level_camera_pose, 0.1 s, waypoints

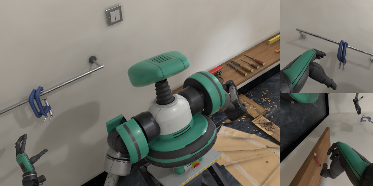R 295 1320 1388, -44 66 60, -82 -2 -58, 18, tips 17 24 106, 17 69 108, 7 44 74, -10 40 66, -21 39 60. L -576 1005 828, 20 5 98, 65 74 -18, 96, tips 15 12 123, 21 -106 124, 4 -106 125, -13 -107 122, -28 -104 102. Camera 1888, -6 66 75, 100 9 0
R574830597456566560418498442018t500500500i500500500m500500500r500500500l500500500 L356751457520505598565574482096t500500500i500500500m500500500r500500500l500500500

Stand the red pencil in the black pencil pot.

R573832598457566561418498443017t500502499i501497499r500500499
